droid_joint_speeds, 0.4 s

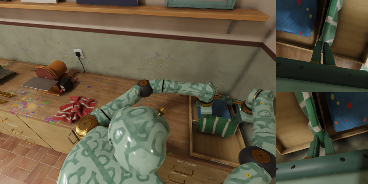R joints 118 12 -107 32 -103 107 -135, 711 -200 130, 10 7 -99, 86 50 13, 13. L joints 117 -1 -93 59 123 -92 29, 630 -69 136, 26 -20 -95, -85 -52 -12, 7. Torso joints 216. Base. Camera 49 -127 738, 50 53 -68, 72 -70 -1

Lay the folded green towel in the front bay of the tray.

[-0.02, 0.17, -0.08, 0.36, -0.04, 0.05, 0.14, 0.93, -0.13, 0.05, 0.03, 0.15, 0.03, 0.08, 0.04, 0.93, 0.001, 0.000, 0.000, 0.000]
